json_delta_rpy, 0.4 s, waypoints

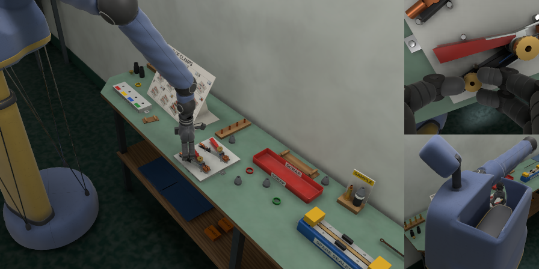R 176 -899 37, 0 0 -100, -73 -68 0, 13, tips 0 -20 158, 15 16 160, -15 17 160. Base. Camera -876 -1595 1163, 67 40 -63, 52 -85 2

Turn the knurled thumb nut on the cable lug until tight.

{"arm": {"position": {"x": 0.7, "y": -1.5, "z": -0.6}, "rotation": {"roll": -0.2, "pitch": -0.4, "yaw": -44.8}, "grip": 0.00, "thumb": {"thumb_x": 0.0, "thumb_y": 6.0, "thumb_z": -3.0}, "index": {"index_x": 0.0, "index_y": -4.5, "index_z": -2.5}, "middle": {"middle_x": 0.0, "middle_y": -6.0, "middle_z": -3.0}}}
